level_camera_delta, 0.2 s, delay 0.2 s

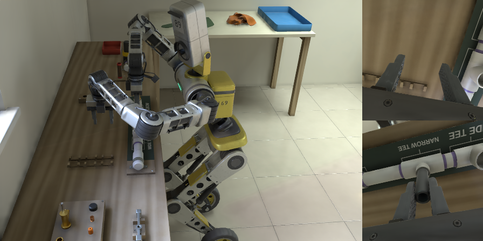R -174 820 1474, 0 100 0, 10 0 -100, 20. L -303 832 1353, -2 99 16, 99 0 10, 55. Base. Camera 953, 1 52 85, 100 -2 0

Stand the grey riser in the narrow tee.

R500504501501500500524 L500500500 B500500500
